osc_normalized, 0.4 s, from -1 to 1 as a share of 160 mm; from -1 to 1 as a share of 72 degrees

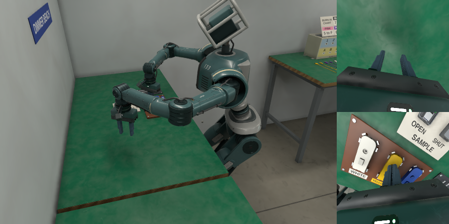R 426 -126 846, 1 -1 -100, 87 -49 1, 1. L 508 276 893, 1 0 -100, 96 -29 1, 44. Base. Camera 281 1246 1560, 3 -86 -50, -100 -2 -2

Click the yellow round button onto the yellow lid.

[0.001, 0.001, -0.037, 0.000, 0.000, 0.000, 0.90, 0.000, 0.000, 0.000, 0.000, 0.000, 0.000, 0.21, 0.000, 0.000, 0.000]
